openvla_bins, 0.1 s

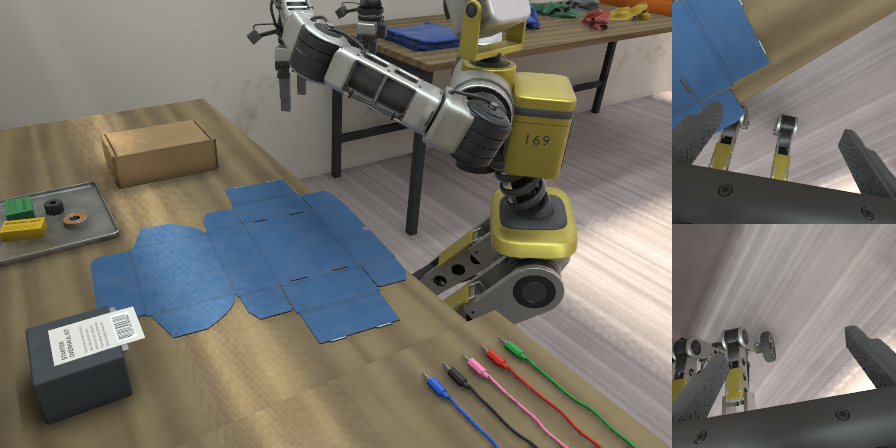R 88 -435 1562, -1 86 51, 24 -49 84, 110. L -95 -287 1286, -1 86 51, 23 -49 84, 110. Base. Camera 607, 1 -86 -51

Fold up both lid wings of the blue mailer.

128 128 128 128 128 128 255 128 128 128 128 128 128 255 131 128 141
